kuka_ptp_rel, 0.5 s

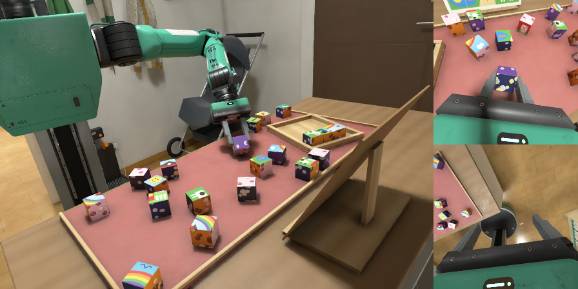R joints 115 45 -90 107 -67 102 -116, 515 -199 330, 0 0 -100, 0 -100 0, 110. L joints 106 114 -128 135 55 -33 17, 415 448 54, 71 -19 -68, -26 -96 -1, 40. Torso joints 589. Base. Camera 1077 73 385, -83 38 -41, 46 88 -11

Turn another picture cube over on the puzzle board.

R: PTP_REL {A1 -0.05, A2 -0.06, A3 -0.03, A4 -0.11, A5 -0.03, A6 0.00, A7 -0.06}
L: PTP_REL {A1 -4.48, A2 1.63, A3 -0.66, A4 -0.41, A5 -2.13, A6 4.41, A7 -0.59}
L: GRIP(51.9)
SET_base({forward 0.0, left -0.1, turn_left 0.05})
